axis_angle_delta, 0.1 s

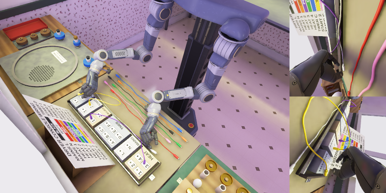R 623 -246 83, 78 -24 -57, 29 96 0, 11, tips 15 29 124, 15 65 126, 6 43 74, -10 40 66, -22 39 59. L 527 215 32, 17 80 -57, -98 19 -3, 11, tips 15 -29 125, 15 -65 126, 7 -44 75, -10 -40 66, -21 -39 59. Base. Camera 883 437 920, -47 -41 -78, -71 70 7

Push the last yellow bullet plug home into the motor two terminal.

right position: 0.0 0.0 0.0; rotation: 0.84 0.54 -0.01 0.1; gripper: 1.0; thumb: 0.0 0.0 0.0; index: 0.0 0.0 0.0; middle: 0.0 0.1 -0.1; ring: 0.0 0.0 0.0; little: 0.0 0.0 0.0
left position: 0.0 0.0 0.0; gripper: 1.1; thumb: 0.0 0.0 0.0; index: 0.0 0.0 0.0; middle: 0.0 0.0 0.0; ring: 0.0 0.0 0.0; little: 0.1 0.0 0.0
base: 0.0 0.0 0.0
